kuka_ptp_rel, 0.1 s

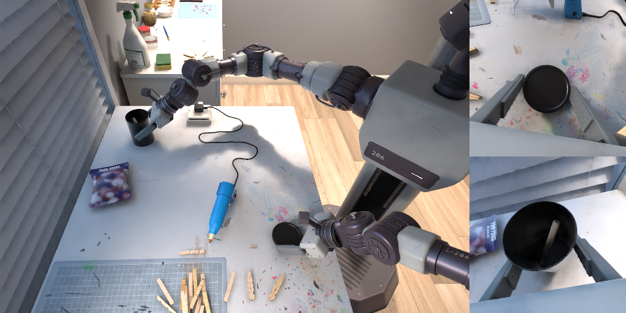R joints -39 78 44 87 -44 -29 -78, 458 -751 802, 58 -50 -65, -65 -76 0, 78. L joints 101 13 -118 120 -25 -18 -73, 407 -127 764, 11 -64 -76, -99 -17 0, 84. Torso joints 546. Camera 792 3 1484, -51 -45 -73, -68 73 3

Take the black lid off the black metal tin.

R: GRIP(64.0)
L: PTP_REL {A1 -0.07, A2 0.09, A3 -0.05, A4 0.08, A5 0.10, A6 -0.21, A7 -0.18}
L: GRIP(70.0)
